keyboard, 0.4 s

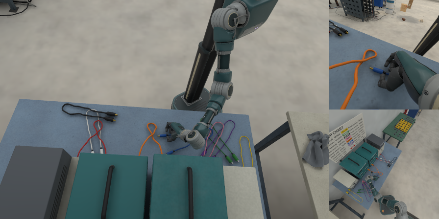R 96 1092 450, -49 87 -7, -13 1 99, 13, tips 18 27 107, 18 67 108, 6 43 74, -10 40 66, -21 39 60. Base. Camera 1108, 7 87 49, 100 -8 0

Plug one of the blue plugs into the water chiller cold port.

> a9 f15 s1
